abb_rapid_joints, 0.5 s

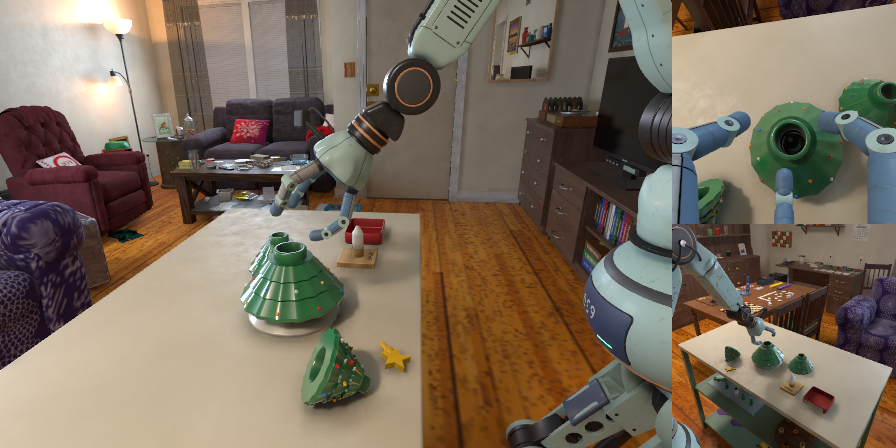R joints -5 15 123 -1 -9 132, 544 52 978, 68 7 -73, -41 -79 -46, 69, tips 0 -43 147, 37 22 146, -37 21 147. Torso joints 257. Base. Camera 385 638 1176, 15 -93 -34, -99 -15 -3
MoveAbsJ [-5.0,14.5,123.1,-0.9,-9.3,131.7], vmax, fine, tool0;
g_MoveTo 69.3;
Set_thumb [0.0,-42.9,146.5];
Set_index [36.7,21.5,146.5];
Set_middle [-36.8,21.5,146.6];
Set_torso [256.5];
Set_base [0.0,0.0,0.0];

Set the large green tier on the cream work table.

MoveAbsJ [-5.0,21.2,104.1,-0.5,24.6,131.5], vmax, fine, tool0;
g_MoveTo 69.8;
Set_index [37.7,22.1,146.3];
Set_middle [-37.2,21.7,146.5];
